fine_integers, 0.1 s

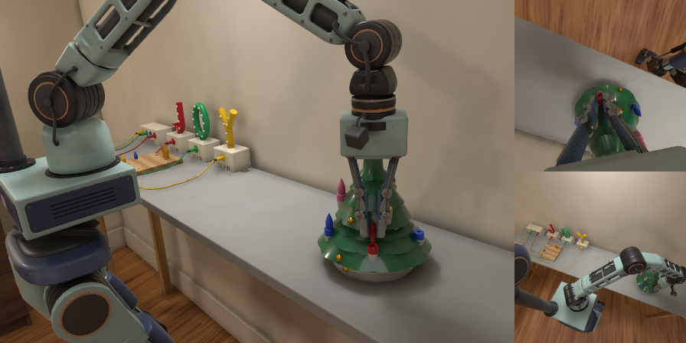R 319 -512 119, 0 0 -100, -60 80 0, 12. Base. Camera -198 -901 438, 57 76 -32, 78 -62 -8
31945,-51250,11858,9912,-29795,-3,1235,0,0,0

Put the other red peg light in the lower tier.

31944,-51250,11358,9908,-29795,5,850,-6,0,0
